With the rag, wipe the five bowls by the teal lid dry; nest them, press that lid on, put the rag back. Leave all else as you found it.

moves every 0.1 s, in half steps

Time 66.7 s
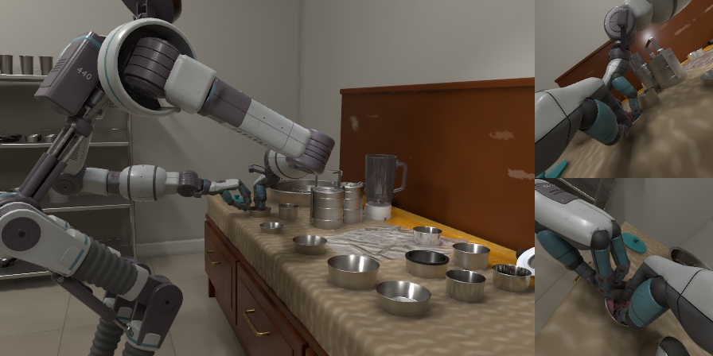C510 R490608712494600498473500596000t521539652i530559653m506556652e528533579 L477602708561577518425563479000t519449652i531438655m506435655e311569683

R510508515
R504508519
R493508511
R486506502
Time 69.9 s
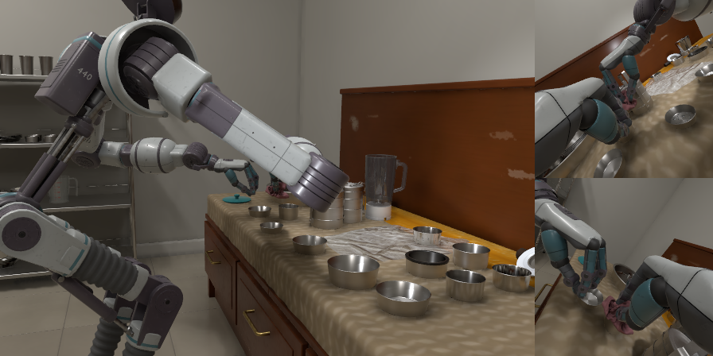C510 R506575677502590543505457590000t521539652i530559654m506557652e527545521 L483582682552586498414552504000t519449652i531436655m506436654e320547711

R514502395500528500500e461518394 L520502420498530502500
R514502395498528500500e461508398 L522500422500530500500
R513502399498528500500e460502404 L522500426498528500500
R510504405500526500500e461498410 L519500432498526500500
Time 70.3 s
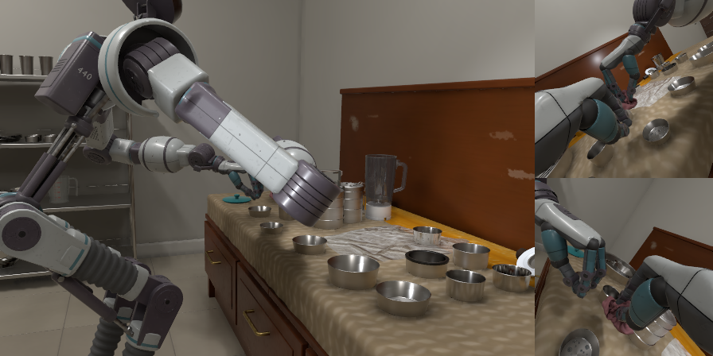C510 R509575655510591541523458587000t521539652i530559653m506557653e518548499 L487582665550586488417552521000t519449652i531436655m506436654e330544717

R508504424500522498500e469496429 L515502444498522500500
R507502448498516498500e478496453 L512500457500518500500
R503500474498508500500 L507500479500510502500
hold
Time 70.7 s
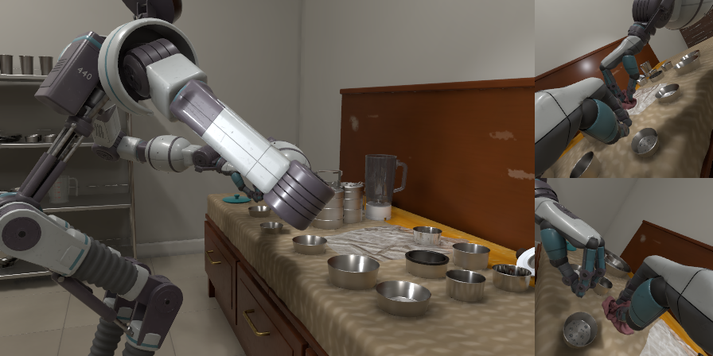C510 R510576645515591540532458585000t521539652i530559653m506557653e513547488 L489582657548586483419551530000t519449652i531436655m506436654e338542721

L500500500
Lt501499499
hold
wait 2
R497508508491500505500 L500520500497500494500
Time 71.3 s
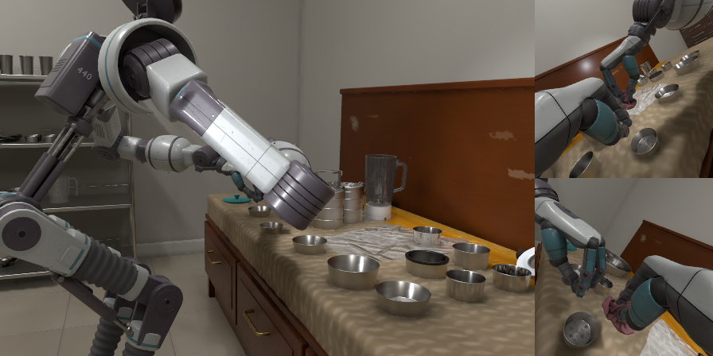C510 R510576646515591539531458585000t521539652i530559653m506557653e513547488 L489582657548586483419551530000t519449652i531436655m506436654e338541722

R492516515483500510500 L500540498496500487500
R489522521474500513500 L500564498494500483500
R489524523472500515500 L501574496494500483500
R485526524470500516500 L500574498496500487500
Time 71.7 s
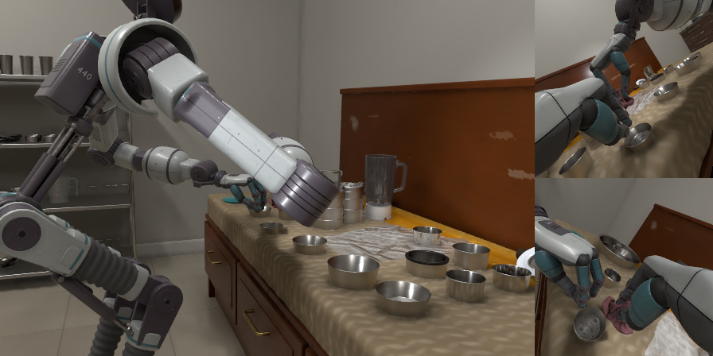C510 R508580649507597525534475591000t521539652i530558653m506557653e518548499 L490593657557580479425561528000t519449652i531436655m506436654e335548716

R485532522470498516500 L500562498
R485544522472498515500 L500546500
R485556520476500513500e509514558 L500530498
R486566512485500508500e498518534 L500514500500500500500
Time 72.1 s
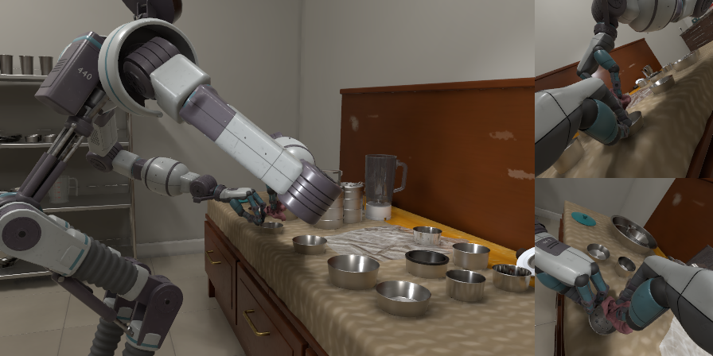C510 R504590653496600505535497594000t521539652i530558653m506557652e521550513 L490603656559578478427563527000t519449652i531436655m506436654e335552714

R491570507e487522510 Li500504499m500503500
R496572501 Lt502496499i499506498m500504499
R498564502 L500504500
R498552502 Lt503495499
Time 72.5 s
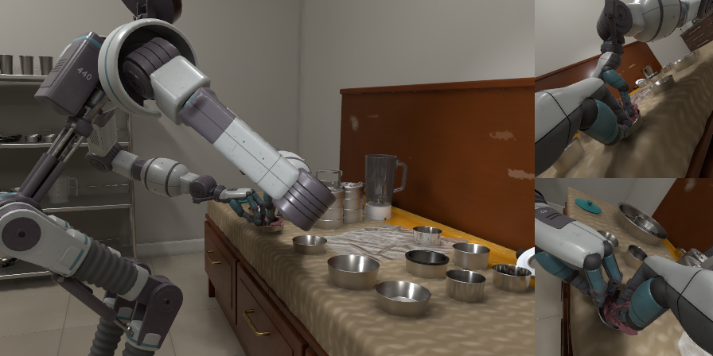C510 R502604653494600502535500594000t521539652i530558653m506557652e518555514 L490603656559577479427563527000t519449652i531438654m505437654e335552714

R500534500 Lt503495500i499505499
R500518500t503523493i499485494m501496498
R502508500t502516496i499490496m501498499
Lt502499499i500503499m501503499
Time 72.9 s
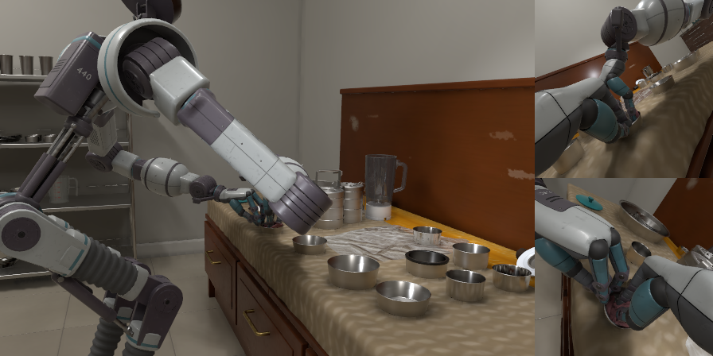C510 R502608653495600502535500594000t521539652i529558653m506556652e517557514 L490603656560577479428563527000t519449653i531437655m505436655e335552714

Rt503520494i500488495m500497498
Rt503523493i500486494m500496498
Rt503524492m500495497
Rt504526491i498485493m501495497
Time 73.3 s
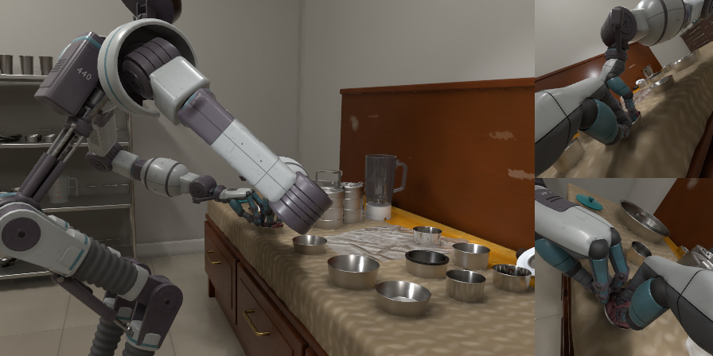C510 R502608654495600502535500594000t520539652i528558653m505556652e517557514 L490603657560577479428563527000t519450652i531438655m506435655e335552714

hold
hold
R500508502 Lt501498500
R498506504
R492506501 Li500502500
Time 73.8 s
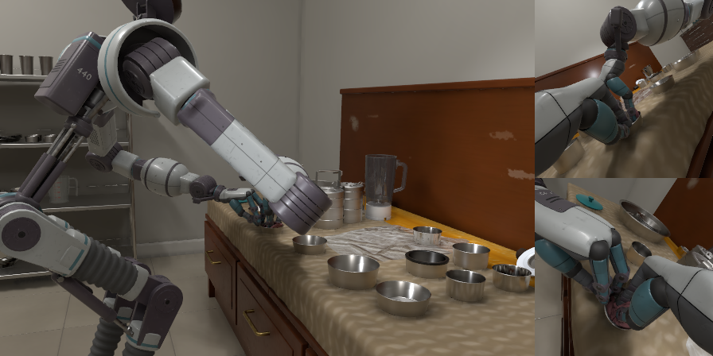C510 R502608654495600502535500594000t520539652i529558653m506557652e516557515 L490603656560577479428563527000t519450652i531438655m506436655e335552714

R490506499 Lt502499499
R493506493t504526491
R500506488
R506506489
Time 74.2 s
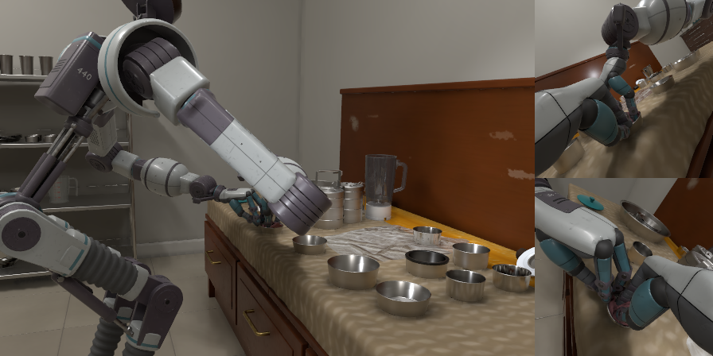C510 R501608652495600502535500594000t520539652i529558653m506557652e516557513 L490603656560577479428563527000t519451652i531439654m506436655e335552714

R509506491 Lt501498500
R513506496
R514506500
R513506506
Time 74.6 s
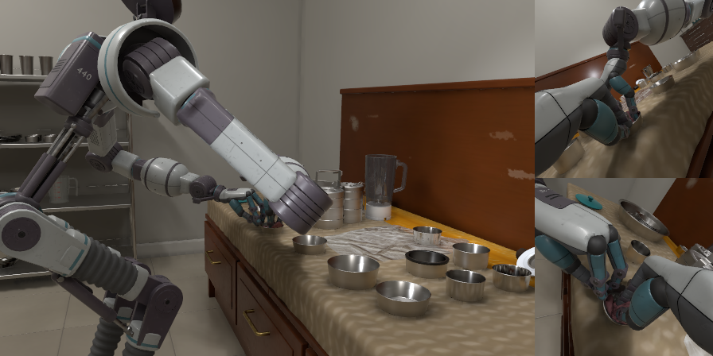C510 R502608652494600502535500594000t520539652i529558653m506557652e517556512 L490603656560577479428563527000t519451652i531439654m506435655e335552714

R509506509
R502506512
R498506512
R493506509
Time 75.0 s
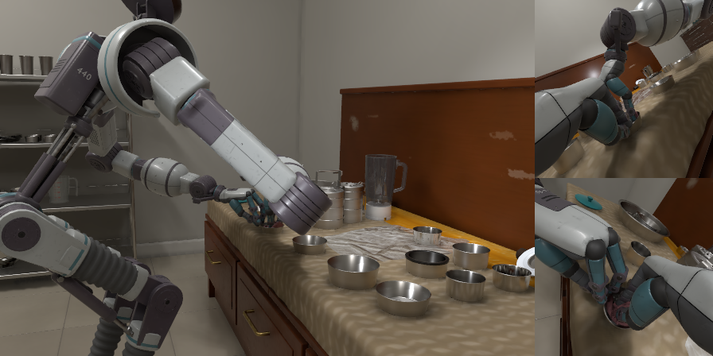C510 R502608654495600502535500594000t520539652i529558653m506556652e516557514 L490603656560577479428563527000t519451652i531439654m506436655e335552714

R491506505
R490506499
R489506493e501498494
R493506489
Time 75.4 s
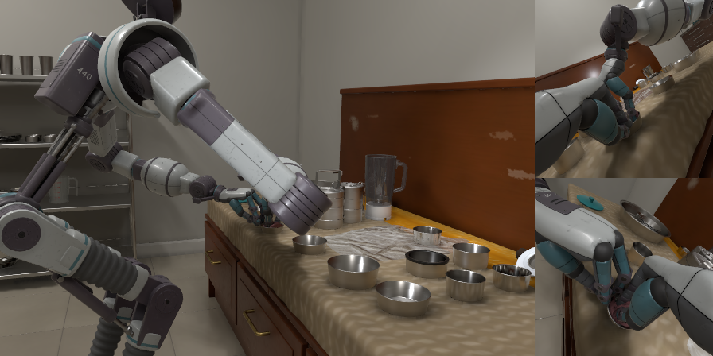C510 R501608654495600502535500594000t520539652i529558653m506557652e516557515 L490603656560577479428563527000t519451652i531439654m506435655e335552714

R500508488
R506508489
R509506489 Li500500499
R513508494
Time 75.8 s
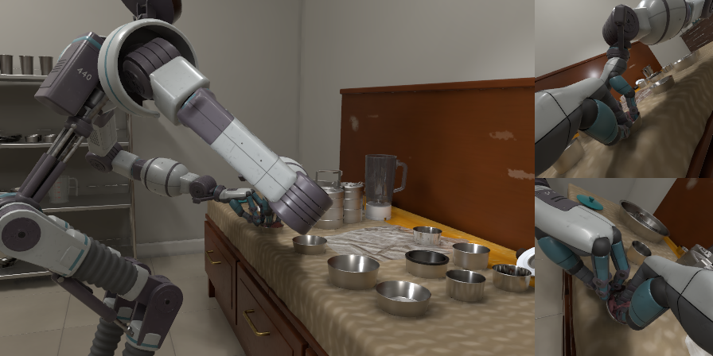C510 R502608652495600502535500594000t520539652i529558653m506557653e517556513 L490603656560577478428563527000t519451653i531440654m506435655e335552714

R514508500 Lt501498499
R513508506
R509508509 Li500498501
R501508510
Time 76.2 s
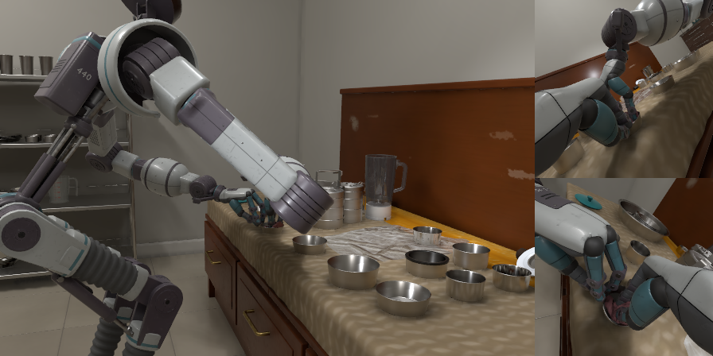C510 R503608653494600502535500594000t520539652i529558653m506556652e517556513 L490603656560577479428563527000t518452652i531441654m506435655e335552714

R496508512
R493508509
R491508505
R488508498
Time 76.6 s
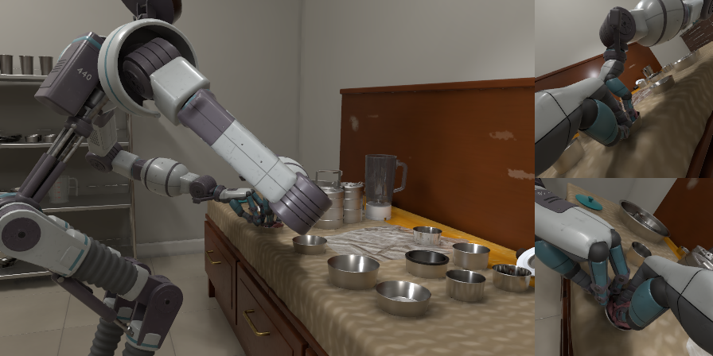C510 R502608655495600502535500594000t520539652i529558653m506557652e517557515 L490603656560577479428563527000t519451652i531439655m506435655e335552714

R489508493
R493508489
R500508488
R506508489
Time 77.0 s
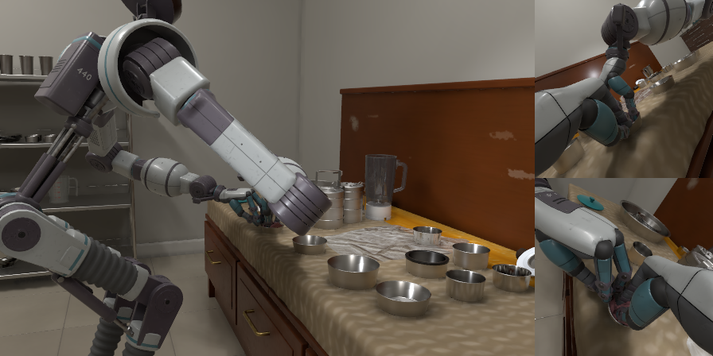C510 R501608653495600502535500594000t520539652i529558653m506557652e516557514 L490603656560577478428563527000t519451652i531439655m506435655e335552714

R509508491
R510508497
R510502503
R505482505
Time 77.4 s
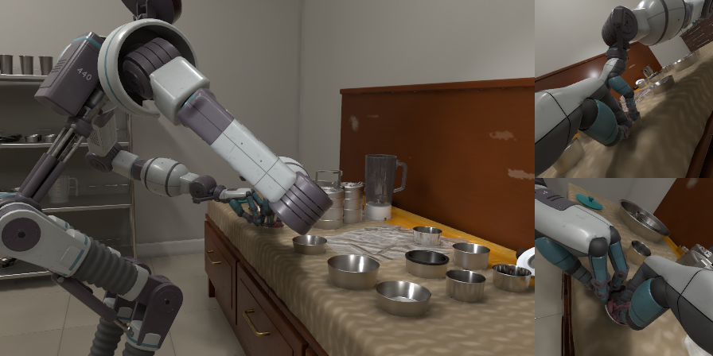C510 R502608653494600502535500594000t520539652i529558653m506557652e517557513 L490603656560577478428563527000t519451652i531439655m506436655e335552714

R503454504e515482506
R504424502e525470507 Lm500503499
R508410499502500500500e526466503
R511410489511500495500e518468482 Li500498500m500499500
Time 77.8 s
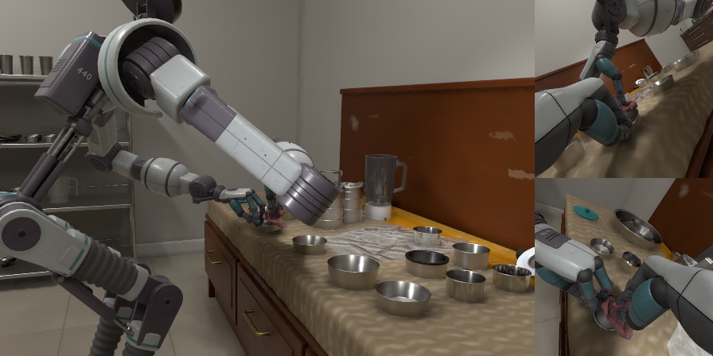C510 R503594653495600503535499594000t520539652i529558653m506557652e521552514 L489603657559577479427563527000t519451652i531439655m506438654e335552714

R514422482519500490500 L502500500t502493498i499504498m500502499
R517444474526500485500 L502486498t503492498m500503499
R516462472528502484500 L502466498500500502500t503491498i499504498
R514472472530502484500 L500446500501500504500t502496499i500497500m500499500
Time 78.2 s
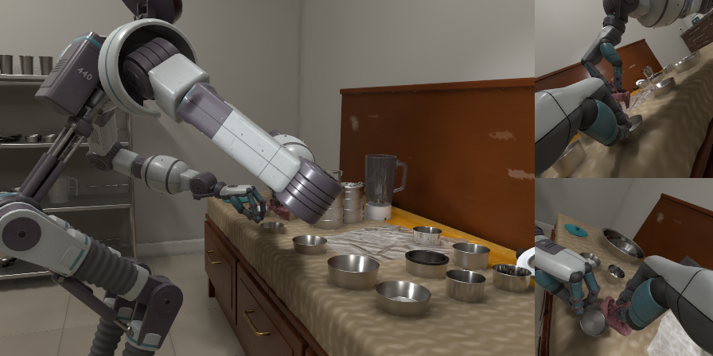C510 R507580648506597522535477591000t520539652i529558653m506557653e520547502 L490599656559578479427562527000t518451652i530441654m506439654e335551714

R512476473530500484500 L498434502503500508500t502497500i500496501
R509482477528500485500 L498430500504500513500i501495501
R509488481522500489500 L500434502506500515500
R506494489511500493500 L500448502504500515500t502498499i501496500
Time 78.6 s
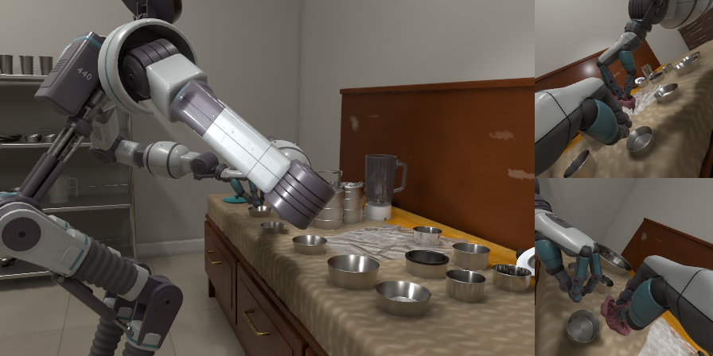C510 R510576645515591539532459585000t520539652i529558653m506557653e514547488 L489585657551584482421554529000t518451653i531439654m506437654e336545719

L500462500503500510500i501497500
L500482500i500497500
hold
Li500496500
Li501496500
Li501496500
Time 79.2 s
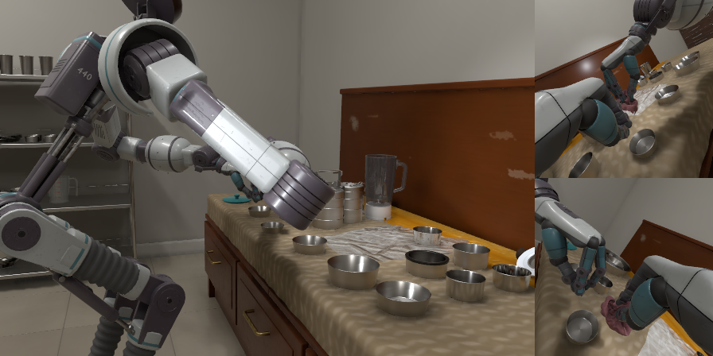C510 R510576645515591539532458585000t520539652i529558653m506557653e513547487 L489582657548586482420552530000t519452652i531440654m506437654e338542721

Li501496500
Li501496500 B500498493
Li500496500 B499494481
R502502498502500500500 Li500496500 B499489466
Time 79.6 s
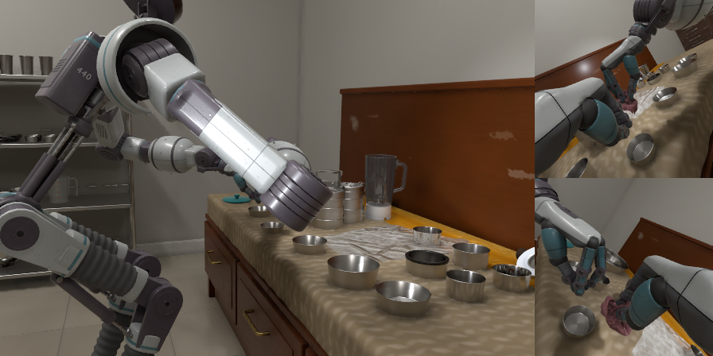C510 R513576639516591538535458584000t520539652i529558653m506557653e512547483 L493582652548585480421552532000t519451652i531440654m506437654e342542721

Li500496500 B498484452
Li501496500 B498480441
Li501496500 B497477433
Lt501499499i501496500 B496476428
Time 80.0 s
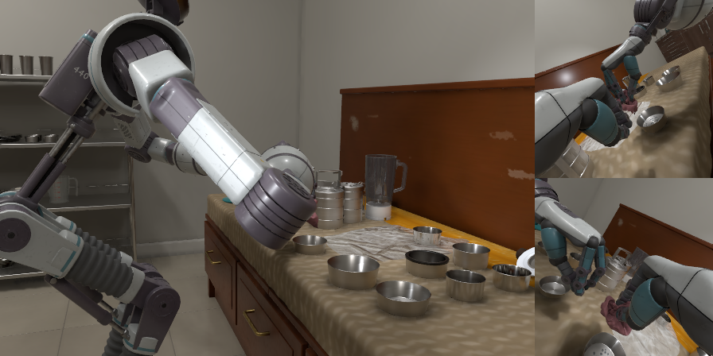C510 R529576605523591536549458576000t520539652i529558653m506557653e500547455 L511582622544586472428552546000t519451652i531440654m506437654e372542718

Li501496500 B496475425
R498498500 L498498500 B496476426
B497477430
Lt501498500i500496500 B497480438
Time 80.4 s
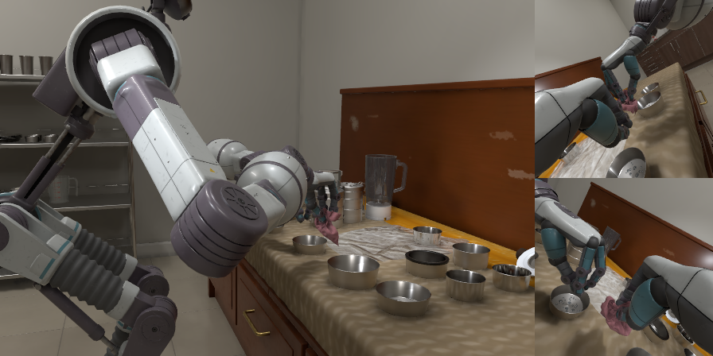C510 R538576563530591530564458564000t520539652i529558653m506558653e478547421 L524582583537586464439552560000t519452652i531440654m506437654e410542706

Li500496500 B498483448
Li500496500 B498487461
B499492475
hold
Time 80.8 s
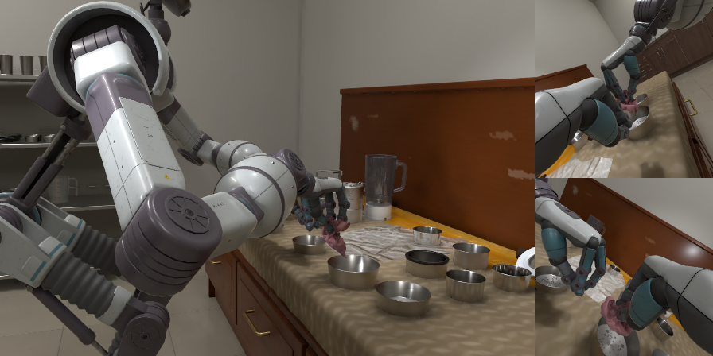C510 R540576542533590527570457557000t520539652i529558653m506558653e462547405 L528582563533586460446551566000t518452652i531440654m506437654e430542696

hold
Li501496501
hold
hold
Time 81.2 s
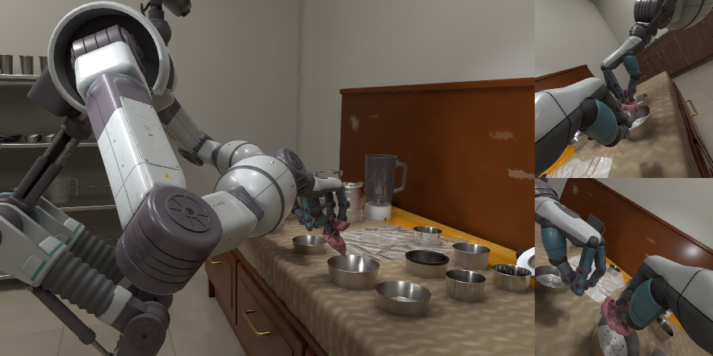C510 R540576543533591527570458557000t520539652i529558653m506558653e462547405 L528582564533586460446552566000t518452652i531440654m506437654e430542696

hold
R499500520500494500500 L493500519500492500500
R501500540500488500500 L487500539500486500500
R502498565500480500500 L481500556500480500500
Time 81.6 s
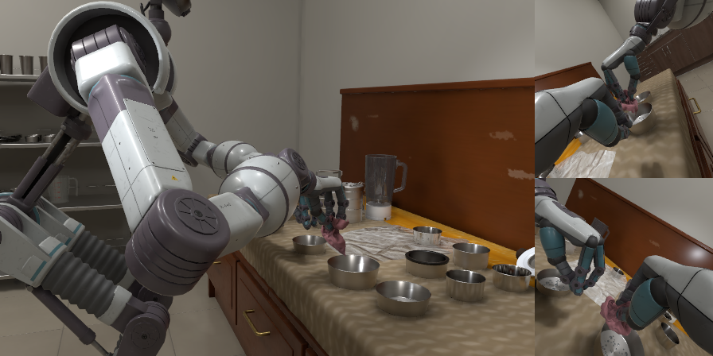C510 R540576548531590529567457561000t520539652i529558653m506558653e465548407 L526582569535586462441552562000t519452652i531440654m506437654e424543697

R502498579500474500500 L480498564500476500500
R503498589500472500500 L479498570500472500500
R502498591500470500500e574496554 L479498572500470500500
R502498595500470500500e579488557 L476500574502470498500
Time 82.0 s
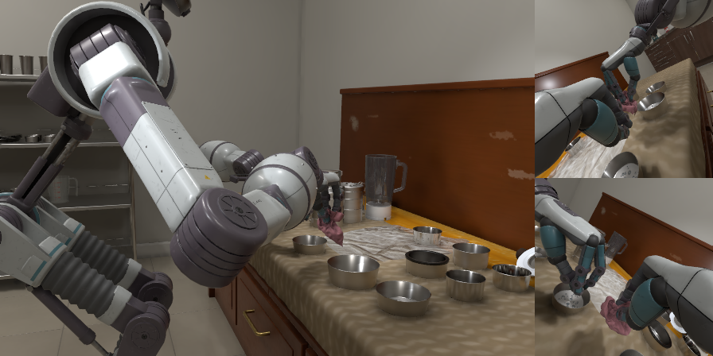C510 R540575567525590534552457574000t520539652i529558653m506558653e478549418 L522581584542586470430551549000t519452652i531440654m506437654e406545698

R502498593500470502500e577484558 L476500574502472498500
R501498589500472502500e571484560 L477498570500472500500
R502498581500474500500 L480500564500474500500
R502498565502478500500 L483500552502478500500
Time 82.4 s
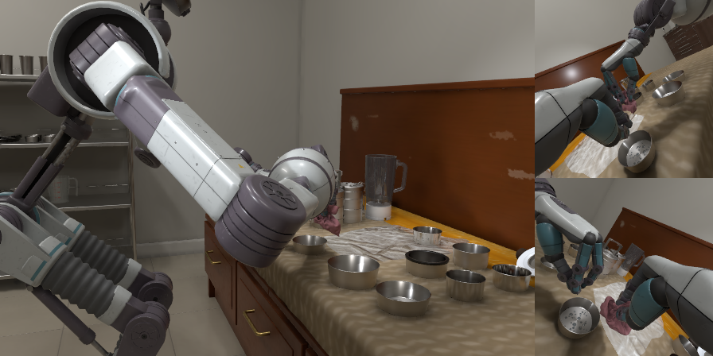C510 R540575584518591538538458582000t520539652i529558653m506558653e494546431 L518581597546586477422551537000t518452652i531440654m506437654e388544698

R502498545502484500500 L489500539502484498500
R501498520 L493500521500490498500
L497500506500496500500
hold
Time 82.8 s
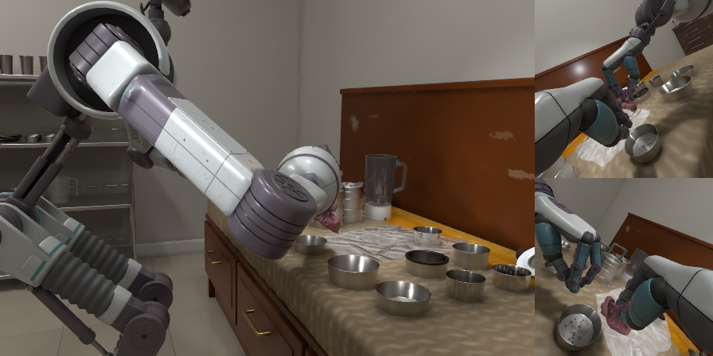C510 R540575590515591540532458585000t520539652i529558653m506558653e498544435 L516581603548586481420552531000t519452652i531440654m506437654e381545696

hold
hold
hold
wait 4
R495508509489500505500 L500518502499500494500
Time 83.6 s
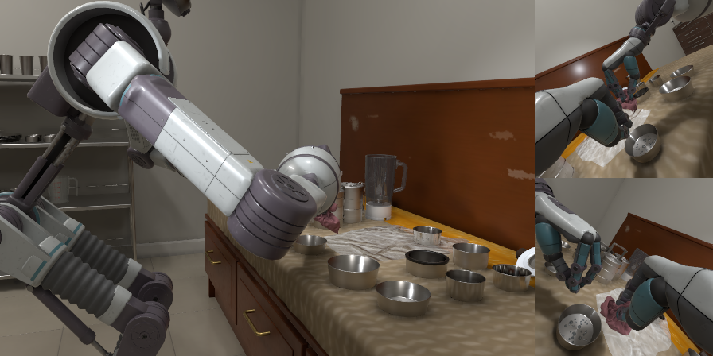C510 R540575590515591539533458585000t520539652i529558653m506558653e498544435 L516581603548586481420552531000t519452652i531440654m506437654e381545696

R489514521480500512500 L499538504496500487500
R486518530474498515500 L497560506492500483500
R486520532470498516500 L497570508492500483500
R486524532468500516500 L498570504496500487500
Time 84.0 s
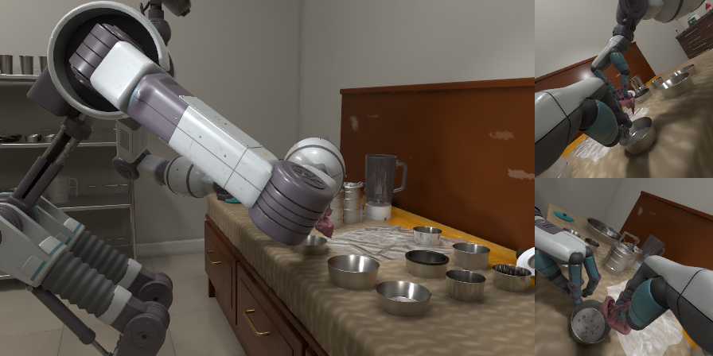C510 R536580595505598521535479591000t520539652i529558653m506557653e506542445 L516593604558579477427562528000t519452652i531440654m506437654e370555686

R482530530470500516500 L498560500
R482544528474500515500e534490565 L500542500
R485558524478498513500 L500526500
R488570515 L500514500
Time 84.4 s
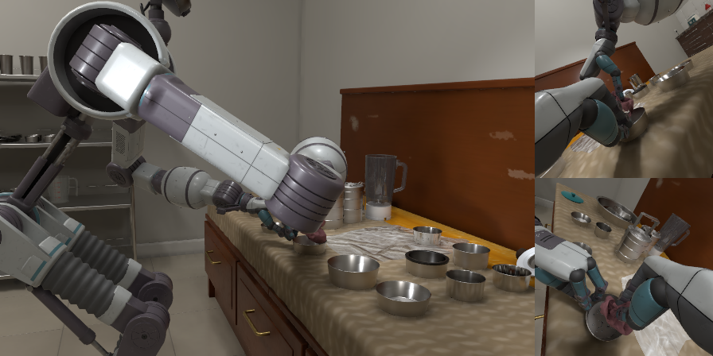C510 R532590600494600503536499593000t520539652i529558653m506557653e513540459 L516601604559578477428563528000t519452652i531440654m506436654e367560679

R491574507496500501500 Li500499500m500502500
R494576501 Lm500503500
R498570502
R500554500e488518500
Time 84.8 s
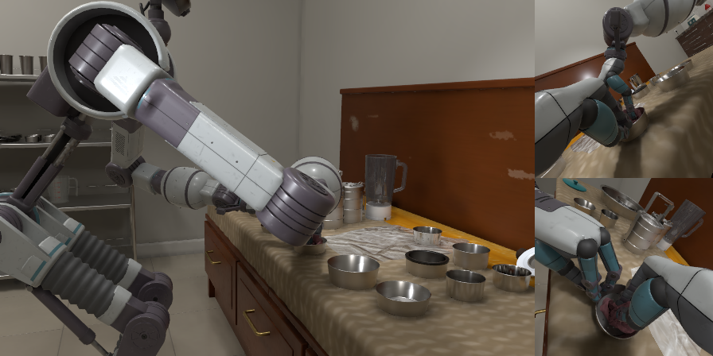C510 R531605601494600502536500593000t520539652i529558653m506557653e510547461 L516601604559577478428563528000t518452652i531441654m506437655e366561679

R500538500
R500518498
R500508500 Li501497501
hold
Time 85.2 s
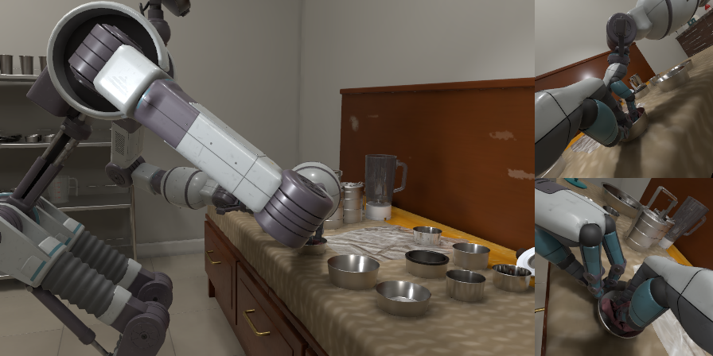C510 R531608601495600502536500593000t520539652i529558653m506557652e509548461 L516601604559577478428563528000t518452652i531441654m506436655e366561679

hold
R493506505
R487506510
R479506507
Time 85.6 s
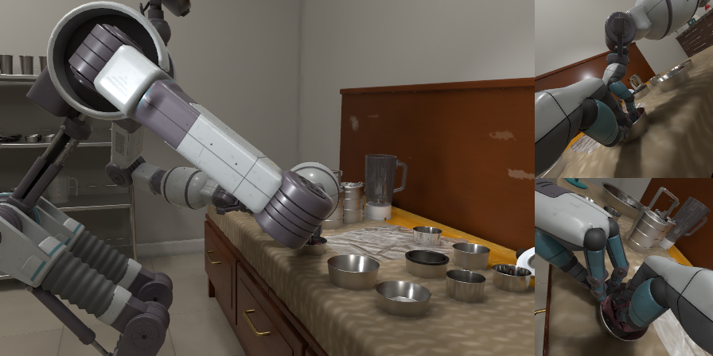C510 R529608602495600502536500593000t520539652i529558653m506557652e509549462 L516601604559577478428563528000t518452652i531440654m506436655e366561679

R476506499
R486506486
R499506478
R513506476
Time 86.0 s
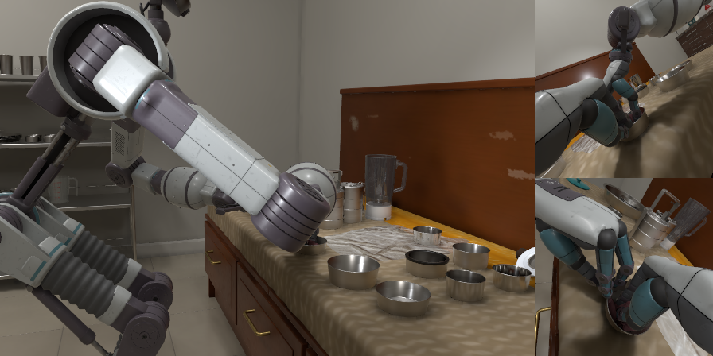C510 R527608599495600502536500593000t520539652i529558653m506557652e508549460 L516601604559577478428563528000t518452652i531440654m506436655e366561679

R523506481
R528506489
R528506502 Li500498500
R523506513
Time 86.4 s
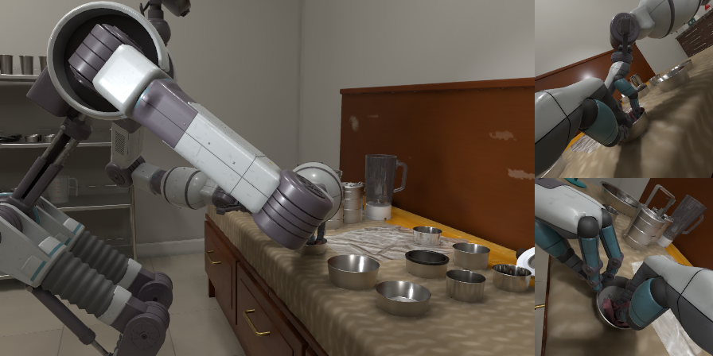C510 R532608597494600502536500593000t520539652i529558653m506557652e508548459 L516601604559577478428563528000t518452652i531440654m506436655e366561679

R513506522e509496521
R501506524
R491506523
R478506517
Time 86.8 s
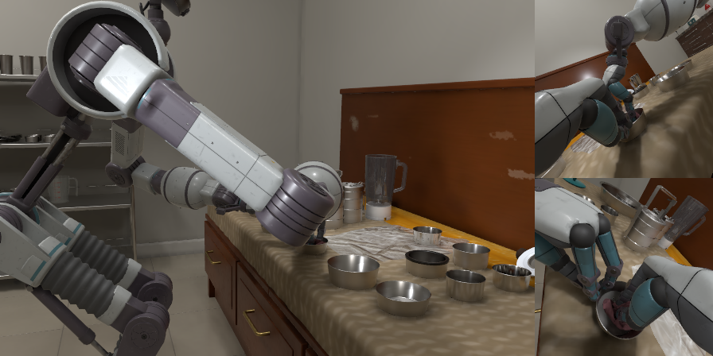C510 R532608602495600502536500593000t520539652i529558653m506557652e510548463 L516601604559577478428563528000t518452652i531441654m506436655e366561679

R472508511
R472506498
R477506487
R487508478
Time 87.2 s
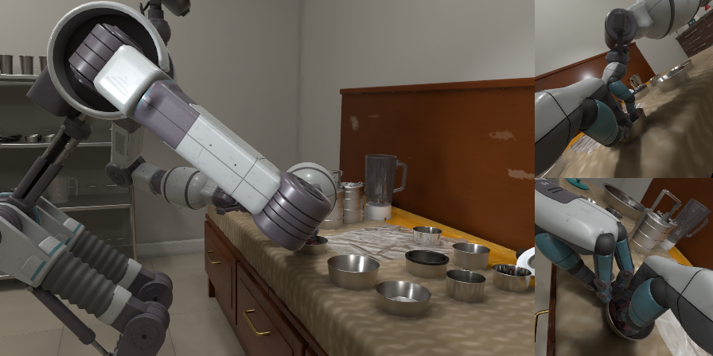C510 R527608602495600502536500593000t520539652i529558653m506557652e508550462 L516601604559577478428563528000t518452652i531441654m506436655e366561679

R499508474
R513508476
R523508481 Li501497501
R527508491
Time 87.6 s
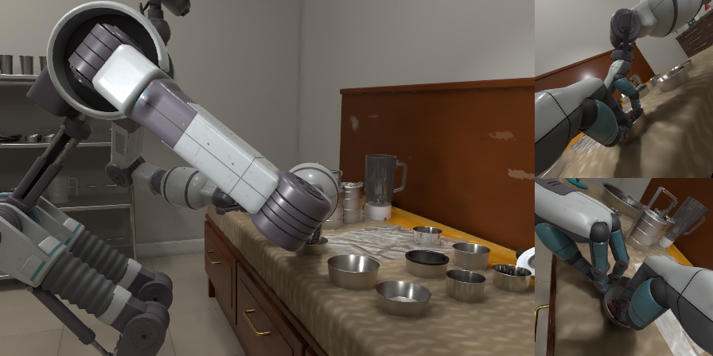C510 R530608597495600502536500593000t520539652i529558653m506557652e507549458 L516601604559577478428563528000t518452652i531440654m506436655e366561679

R528506500
R523506511e510492513 Lt501499499
R514508520
R501508524
